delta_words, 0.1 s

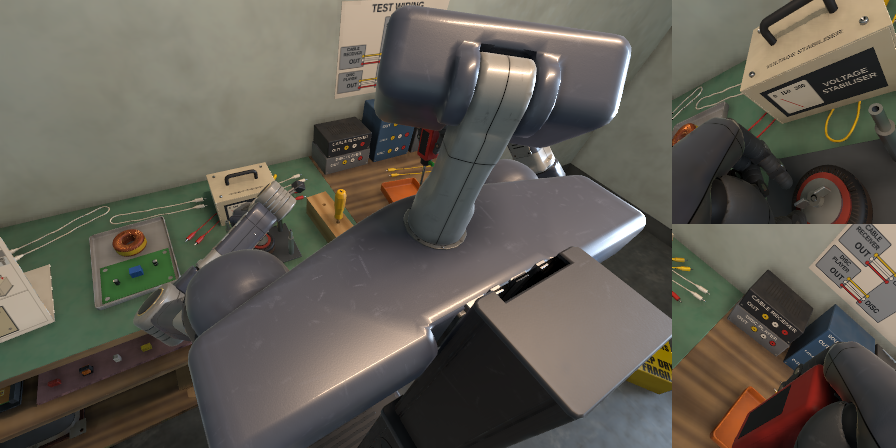R 279 468 743, 0 100 0, -49 0 87, 36, tips 16 13 124, 20 64 127, 3 64 126, -13 57 122, -28 56 109. L -170 701 599, 0 100 0, 77 0 -63, 11, tips 15 -28 124, 16 -65 125, 6 -44 74, -10 -40 66, -21 -39 60. Base. Camera 789, 6 73 68, 100 -8 0

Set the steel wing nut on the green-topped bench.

R up 1 close 15t502536490i500477492m501487494r500500500 L down 14 near 1 ccw 1 open 1t500501500i500499500m500500500r500500500l500500500 B500500500
